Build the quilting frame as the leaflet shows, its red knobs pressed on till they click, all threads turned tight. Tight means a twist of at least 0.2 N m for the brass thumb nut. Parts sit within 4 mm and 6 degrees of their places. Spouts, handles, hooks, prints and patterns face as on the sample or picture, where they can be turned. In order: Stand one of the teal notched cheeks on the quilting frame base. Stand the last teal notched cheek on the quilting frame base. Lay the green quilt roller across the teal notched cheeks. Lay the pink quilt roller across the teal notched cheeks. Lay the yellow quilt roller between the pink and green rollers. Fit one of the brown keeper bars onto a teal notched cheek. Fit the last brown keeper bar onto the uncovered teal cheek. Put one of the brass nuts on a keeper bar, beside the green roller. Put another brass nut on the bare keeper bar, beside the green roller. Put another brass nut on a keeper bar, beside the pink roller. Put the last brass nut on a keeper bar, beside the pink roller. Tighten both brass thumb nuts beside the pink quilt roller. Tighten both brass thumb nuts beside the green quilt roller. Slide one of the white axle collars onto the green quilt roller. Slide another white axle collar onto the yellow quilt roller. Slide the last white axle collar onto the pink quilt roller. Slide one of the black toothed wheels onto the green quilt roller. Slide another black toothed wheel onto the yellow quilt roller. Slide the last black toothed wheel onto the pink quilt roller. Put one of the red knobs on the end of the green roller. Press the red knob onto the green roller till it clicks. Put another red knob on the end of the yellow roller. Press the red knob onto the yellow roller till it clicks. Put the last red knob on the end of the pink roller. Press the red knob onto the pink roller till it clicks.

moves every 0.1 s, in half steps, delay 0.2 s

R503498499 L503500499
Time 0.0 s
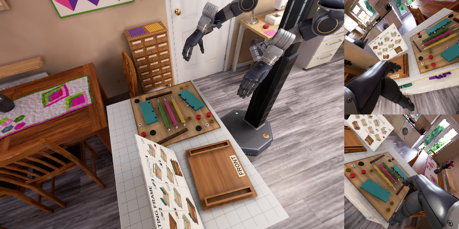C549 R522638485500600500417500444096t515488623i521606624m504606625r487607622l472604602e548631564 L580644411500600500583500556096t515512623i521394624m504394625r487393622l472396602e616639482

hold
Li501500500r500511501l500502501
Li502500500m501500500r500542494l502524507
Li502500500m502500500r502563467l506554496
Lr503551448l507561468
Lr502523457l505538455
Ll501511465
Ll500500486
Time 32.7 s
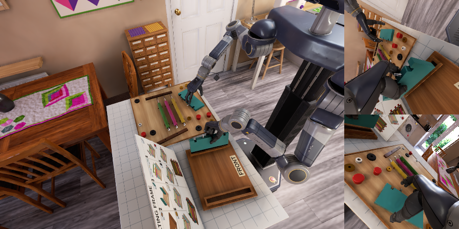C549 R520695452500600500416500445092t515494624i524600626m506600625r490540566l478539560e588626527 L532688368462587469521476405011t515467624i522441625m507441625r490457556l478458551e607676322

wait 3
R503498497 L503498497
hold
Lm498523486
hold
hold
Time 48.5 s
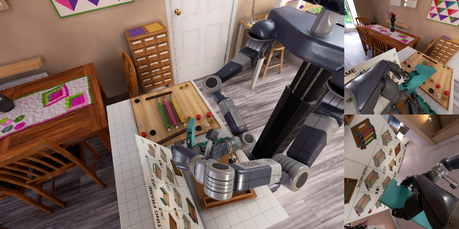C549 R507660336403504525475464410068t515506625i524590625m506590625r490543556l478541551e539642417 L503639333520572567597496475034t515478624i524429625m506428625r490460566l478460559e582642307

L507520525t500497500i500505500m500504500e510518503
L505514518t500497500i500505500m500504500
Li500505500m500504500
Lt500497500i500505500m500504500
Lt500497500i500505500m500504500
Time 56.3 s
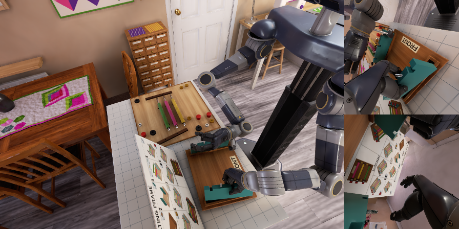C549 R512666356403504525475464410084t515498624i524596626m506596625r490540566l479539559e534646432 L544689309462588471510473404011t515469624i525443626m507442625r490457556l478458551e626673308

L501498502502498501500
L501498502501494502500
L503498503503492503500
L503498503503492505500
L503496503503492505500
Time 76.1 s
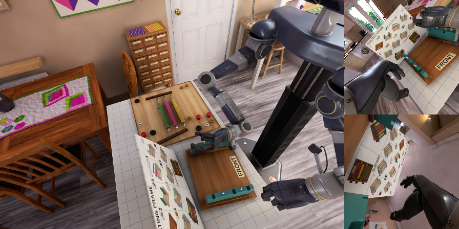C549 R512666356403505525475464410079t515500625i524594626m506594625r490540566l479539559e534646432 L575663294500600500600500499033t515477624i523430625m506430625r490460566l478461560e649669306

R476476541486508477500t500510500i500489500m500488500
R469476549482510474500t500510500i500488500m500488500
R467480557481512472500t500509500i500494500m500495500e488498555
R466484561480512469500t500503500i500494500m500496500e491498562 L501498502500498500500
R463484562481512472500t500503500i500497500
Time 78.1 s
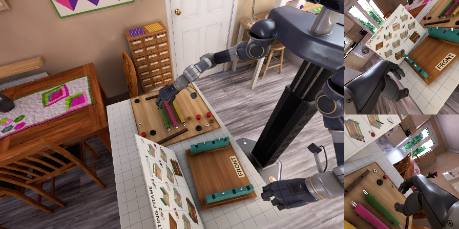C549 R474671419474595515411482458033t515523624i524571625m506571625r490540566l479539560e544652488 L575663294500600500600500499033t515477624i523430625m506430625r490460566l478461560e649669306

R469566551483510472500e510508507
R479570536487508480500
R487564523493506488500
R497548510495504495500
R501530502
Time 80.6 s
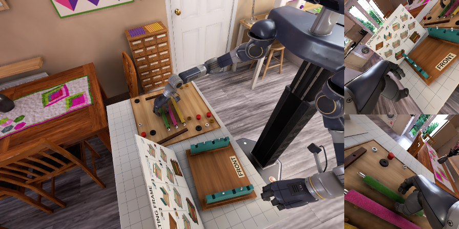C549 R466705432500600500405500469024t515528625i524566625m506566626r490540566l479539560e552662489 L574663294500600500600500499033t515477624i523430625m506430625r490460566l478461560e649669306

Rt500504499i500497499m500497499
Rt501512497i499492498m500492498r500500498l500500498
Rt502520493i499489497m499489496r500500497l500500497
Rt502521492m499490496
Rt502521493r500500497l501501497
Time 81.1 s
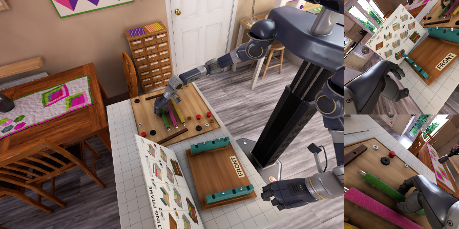C549 R466706432500600500405500469017t515531624i524563625m506563625r490540564l479539558e552663489 L574663294500600500600500499033t515477624i523430625m506430625r490460566l478461560e649669306

Rt502520493i498490497m500490496r500500497
Rl501501498
R502496501r500500497l500500498
R502486501
R502474501r500501497l500500498
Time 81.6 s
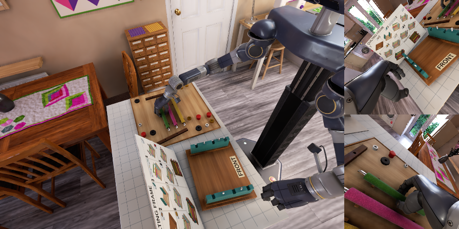C549 R466706432500600500405500469017t515531624i524563625m507563625r490540561l479540555e553663489 L575663294500600500600500499033t515477624i523430625m506430625r490460566l478461560e649669306

R502460501
R505448497
R515444477501500498500r499501498l500501499
R526444453501502496500e472476490
R538450432501502496500e467478478
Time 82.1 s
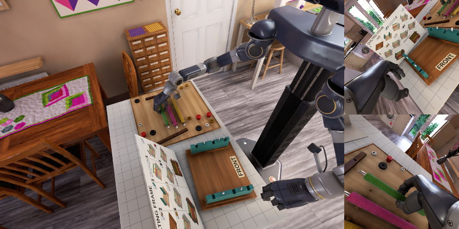C549 R467695430500600500405500469017t515531624i524563625m507563625r490541557l479540552e550659489 L575663294500600500600500499033t515477624i523430625m506430625r490460566l478461560e649669306

R546456418501502496500e464482467
R551462410502504494500e461484455 L502500501
R549466408502504494500e459482447
R550470406502502494500e461480439
R551472409502502494500e465480434
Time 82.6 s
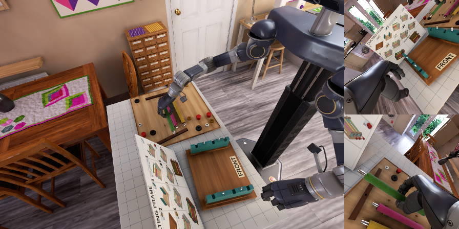C549 R478684410504600501404504471017t515531624i524563625m507563625r490542556l478541551e542655483 L574663294500600500600500499033t515477624i523430625m506430625r490460566l478461560e649669306

R552474407502504494500e467480428
R552476407502504494500e470478423
R552478407502504494500e475476420
R552480407500504494500e482476416
R552480407500502494500e487476413
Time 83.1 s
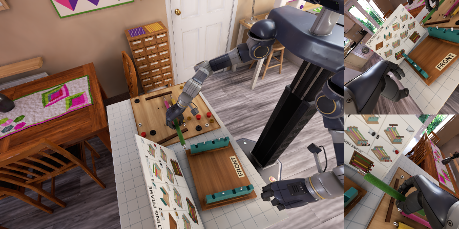C549 R491678384510600503404510475017t515531624i524563625m507563625r490542556l478541551e533650464 L574663294500600500600500499033t515477624i523430625m506430625r490460566l478461560e649669306

R553482409502502494500e494474411
R553484409502504494500e502474407
R552486407499504496500e508472407
R552490407499504496500
R551494409502502494500
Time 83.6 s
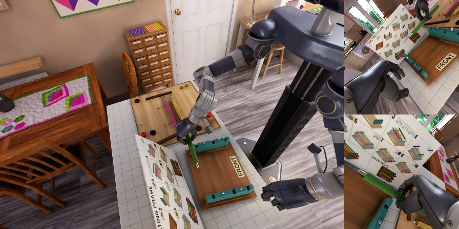C549 R506673358516599503404516478017t515531624i524563625m507563625r490542556l478541551e530643440 L575663294500600500600500499033t515477624i523430625m506430625r490460566l478461560e649669306

R547502416502502494500
R542512427499502496500
R528528452
R514540479500502500500
R505538495
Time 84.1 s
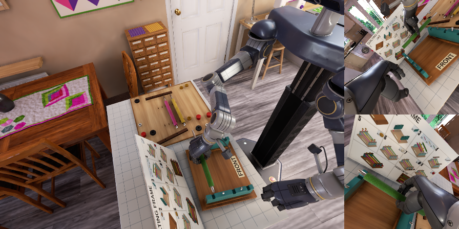C549 R518675334520598504404521480017t515531624i524563625m507563625r490542556l478541551e537637416 L575663294500600500600500499033t515477624i523430625m506430625r490460566l478461560e649669306

R501528502e502506501
R501512502
R501502504
hold
hold
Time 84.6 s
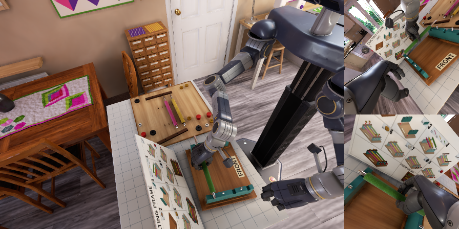C549 R519682332520598504404521481017t515531624i524563625m507563625r490542556l478541551e540639414 L574663294500600500600500499033t515477624i523430625m506430625r490460566l478461560e649669306

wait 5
R499500504498500499500
R496502505
R497506503
R501510502
R503514503
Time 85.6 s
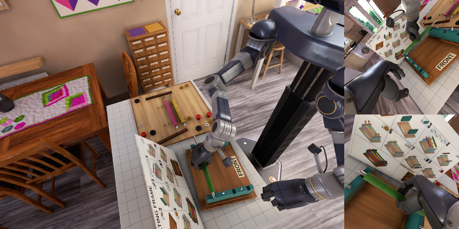C549 R519683333521598504404521481017t515531624i524563625m507563625r490542556l478541551e540640414 L575663294500600500600500499033t515477624i523430625m506430625r490460566l478461560e649669306

R501516502
R501516502
R501514502
R501508504
hold
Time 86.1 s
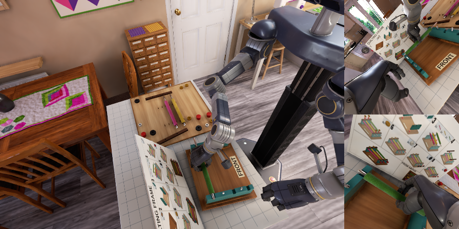C549 R519688333521598504404521481017t515531624i524563625m507563625r490542556l478541551e540642415 L575663294500600500600500499033t515477624i523430625m506430625r490460566l478461560e649669306

hold
hold
Rt501510497i499495499m499494498
Rt501500500i500499500m500499500
Rt500498500i500501500m500501500
Rt500498500i500503500m500503500
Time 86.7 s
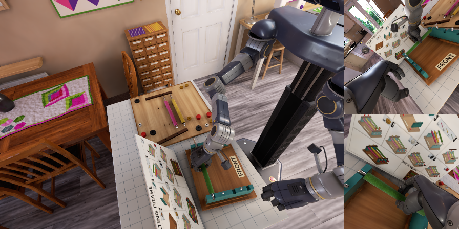C549 R519688333521598504404521481018t515530624i524564625m506563625r490542556l478541551e540642415 L575663294500600500600500499033t515477624i523430625m506430625r490460566l478461560e649669306

Rt500498500i500503500m500503500
hold
Rt500498500m500502500r500499502l500499502
Ri500501500l500499504
Rr500499506l500499503
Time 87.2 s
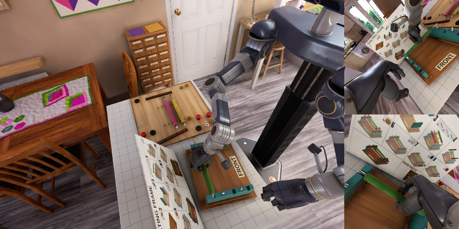C549 R519688333521598504404521481025t515528624i524567626m506567626r490542557l478541552e540642415 L575663294500600500600500499033t515477624i523430625m506430625r490460566l478461560e649669306

Rr500499504l501499505
Rl501499504
Rr500500502l501499504
Rr500500502
R501494502r500500502
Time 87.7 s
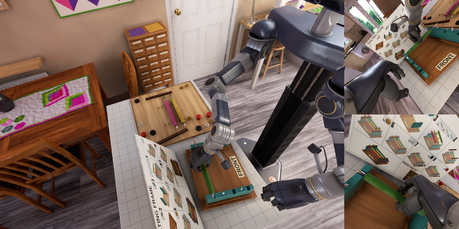C549 R519688333521598504404521481026t515527624i524568626m506568626r490540563l479539558e540642415 L575663294500600500600500499033t515477624i523430625m506430625r490460566l478461560e649669306

R501484502r500500502
R501470502t500496501i500503500m500503500r500500502
R501458504
R494454519499498502500t500497500
R487458540
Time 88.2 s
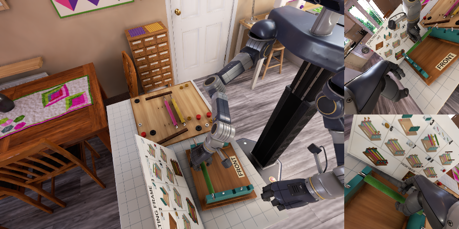C549 R519684333521598503404521481030t515525625i524569626m506569626r490540565l479539560e540641415 L575663294500600500600500499033t515477624i523430625m506430625r490460566l478461560e649669306

R477468564499498504500e470502554
R470478583499498504500e468510574
R465486594499496504500e473520588
R466494598499496504500e479522588
R466498598498498506500
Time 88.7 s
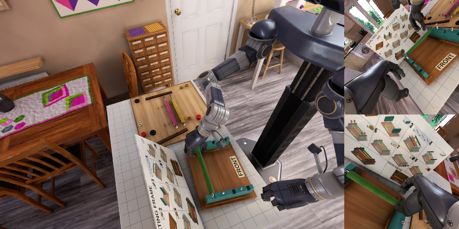C549 R511675350517599503404517478033t515523624i524571626m506571626r490540566l479539560e532642431 L574663294500600500600500499033t515477624i523430625m506430625r490460566l478461560e649669306

R464500598498498506500
R464502598501496504500
R464504598501496504500e506518587
R464506596498496506500e512516589
R466508596498496506500e521518587
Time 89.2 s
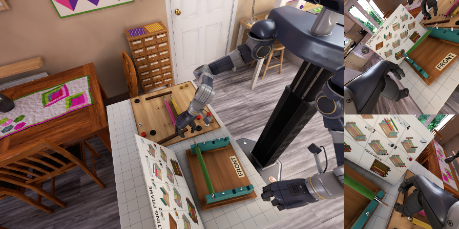C549 R502675374512599502404512476033t515523624i524571626m506571626r490540566l479539560e531648451 L575663294500600500600500499033t515477624i523430625m506430625r490460566l478461560e649669306

R466510598498498506500e527520581
R464510598500498506500e532518578
R464512596501496504500e536518571
R464512596499496504500e541516568
R464516596498498506500e544518563
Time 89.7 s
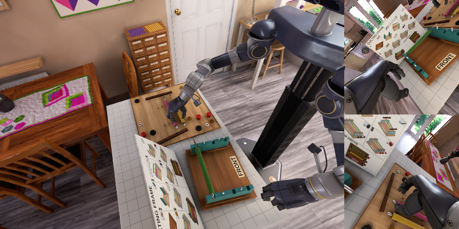C549 R492678401507600501404507473033t515523624i524571626m506571626r490540566l479539560e538653475 L575663294500600500600500499033t515477624i523430625m506430625r490460566l478461560e649669306

R464518596498498506500e546516557
R467524593498496506500e548516549
R468528589
R475536574501498504500
R481544551
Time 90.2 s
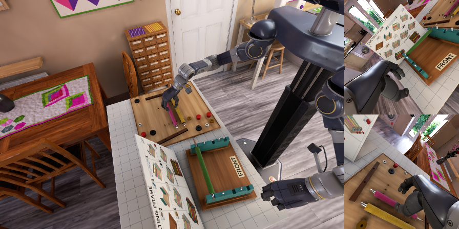C549 R481684426502600500405502469033t515523624i524571626m506571626r490540566l479539560e550658492 L574663294500600500600500499033t515477624i523430625m506430625r490460566l478461560e649669306

R490542526499500502500
R497532510
R501518502
R502506501
hold
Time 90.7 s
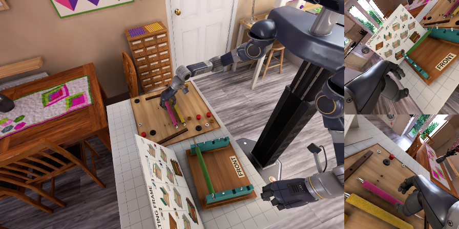C549 R478694436500600500405500469033t515523624i524571626m506571626r490540566l479539560e559663495 L574663294500600500600500499033t515477624i523430625m506430625r490460566l478461560e649669306

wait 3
R502498499
hold
hold
R502500501
hold
hold
R502506501
R501514502
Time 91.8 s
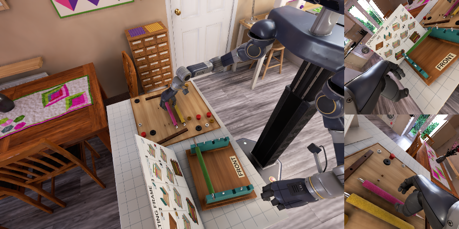C549 R478694436500600500405500469033t515523624i524571626m506571626r490540566l479539560e559664495 L574663294500600500600500499033t515477624i523430625m506430625r490460566l478461560e649669306

R501524502e506504500
R501532502e508506500
R501534502
R501532502t500505500i500495500m500495500
R501524502t500509500i500491500m500491500
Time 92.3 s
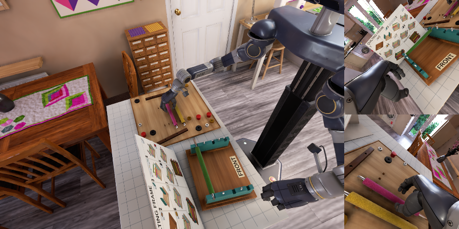C549 R478701436500600500405500469033t515523624i524571626m506571626r490540566l479539560e561666494 L574663294500600500600500499033t515477624i523430625m506430625r490460566l478461560e649669306

R502516501t501506499i500497499m500497499
R502508501t500502500i500497500m500497500
Rt500501499i500497499m500498499
Rt501510498i499493499m500493498r500501498l500501498
Rt502518494i499490497m499491496r500500497l501500497
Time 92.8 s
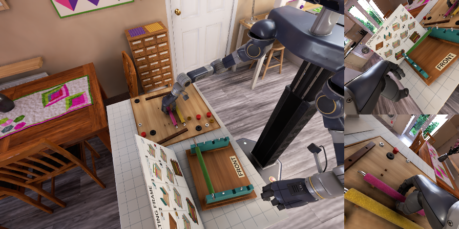C549 R478706436500600500405500469021t515529624i524565625m506565625r490540566l479539560e562667493 L574663294500600500600500499033t515477624i523430625m506430625r490460566l478461560e649669306

Rt502521493i498490497m499490496r500500497l501500497
Rr500500497l501500497
R502498501r500500497
Rt502519494i499490497r500500497l500500498
R502496501r500500497l500500498
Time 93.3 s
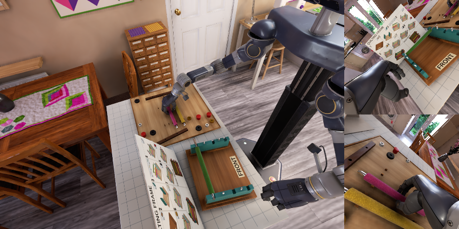C549 R478706436500600500405500469017t515531624i523562625m506563625r490540562l479539556e563667493 L574663294500600500600500499033t515477624i523430625m506430625r490460566l478461560e649669306

R502488501
R502476501r500501497l500501498
R502462501
R504450499
R521440491m500491497r500501499l500501499e487480511
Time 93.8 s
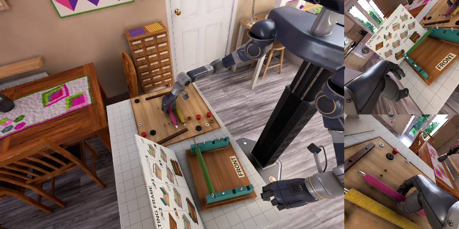C549 R478703436500600500405500469017t515531624i524562625m506563625r490540558l479540553e562667494 L574663294500600500600500499033t515477624i523430625m506430625r490460566l478461560e649669306

R540436482501500498500
R560438471
R574440459501502496500r499502499l500501499
R578446452
R579452448502502494500e469488485
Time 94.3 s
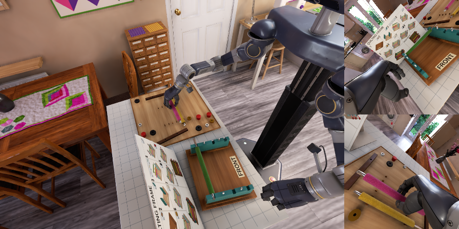C549 R488686431501600500405501469017t515531624i524562625m507563625r490542556l478541551e559663495 L574663294500600500600500499033t515477624i523430625m506430625r490460566l478461560e649669306

R581458444502502494500e461486476
R580462440502502494500e456486465
R579466435502504494500e450486450
R576468432e447484439
R574472430501502496500e445480430
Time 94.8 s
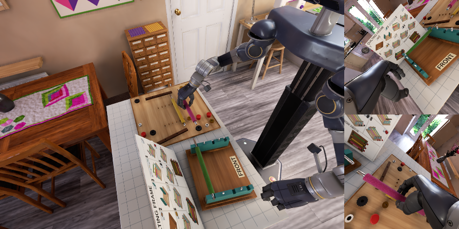C549 R507675417505600501404505471017t515531624i524562625m507563625r490543556l478542551e552661490 L574663294500600500600500499033t515477624i523430625m506430625r490460566l478461560e649669306

R573476427502502494500e435456429
R571480425502502494500e429432428
R570482422500502494500e435422421
R567486419500504494500e447422410
R563488418502504494500e457418402
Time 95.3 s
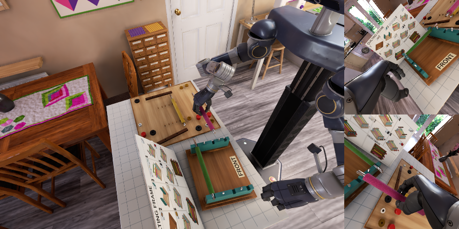C549 R527668397508600503404509474017t515531624i524562625m507563625r490543556l478542551e535650472 L574663294500600500600500499033t515477624i523430625m506430625r490460566l478461560e649669306

R560492415502504494500e470416400
R556494412500504494500e485418400
R551500409500502494500e499422402
R547504409500502494500e513430402
R541508408500504494500e525462405
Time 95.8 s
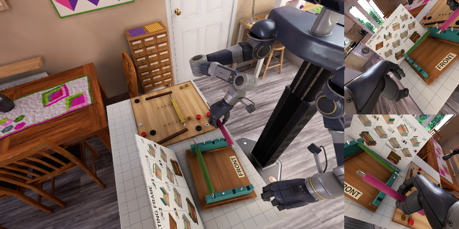C549 R544666374514599504404514477017t515531624i524562625m507563625r490543556l478542551e525628444 L575663294500600500600500499033t515477624i523430625m506430625r490460566l478461560e649669306

R533516406499504496500e531494413
R523528411499502496500e537512421
R516538423499502496500e535518437
R508546450e526524460
R501550475e513524483
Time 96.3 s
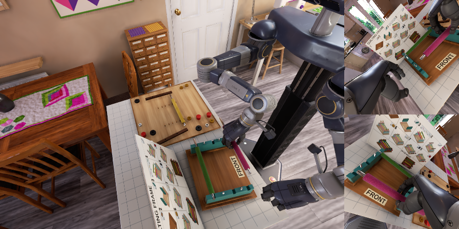C549 R554670347519598504404519480017t515531624i524562625m507563625r490543556l478542551e532619419 L575663294500600500600500499033t515477624i523430625m506430625r490460566l478461560e649669306

R498542493498500499500
R499528502
R501514504
hold
hold
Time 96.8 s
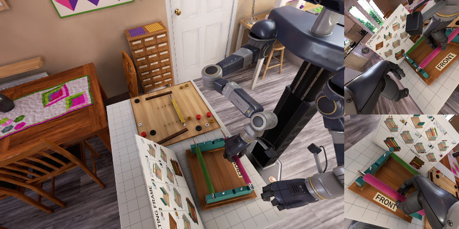C549 R555682339521598504404521481017t515531624i524562625m507563625r490543556l478542551e536625413 L574663294500600500600500499033t515477624i523430625m506430625r490460566l478461560e649669306

hold
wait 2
R501496504
R500498506
R501498504
hold
